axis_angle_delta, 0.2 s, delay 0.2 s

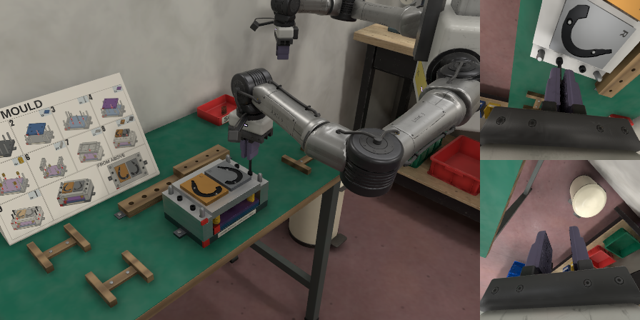R 523 -213 187, 0 1 -100, 27 -96 -1, 28. L 505 375 154, 1 3 -100, 94 -33 0, 6. Base. Camera 312 1278 754, 19 -80 -56, -97 -24 1

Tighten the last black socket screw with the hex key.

right position: 0.0 0.0 0.0
left position: 0.2 -0.2 -0.1; rotation: 0.01 -0.01 -1.00 54.2; gripper: 0.0
base: 0.0 0.0 0.0
